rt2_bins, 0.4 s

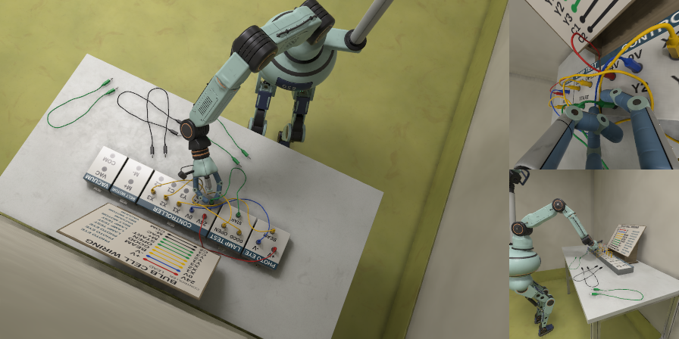R 591 -274 102, 81 33 -48, -45 -17 -87, 28, tips 0 28 102, 17 10 147, -17 9 147. Base. Camera 933 -253 1531, -31 8 -95, -9 99 11

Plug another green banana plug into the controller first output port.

0 128 128 128 128 128 128 250 128 128 128 119 123 127 137 123 127 128 128 128
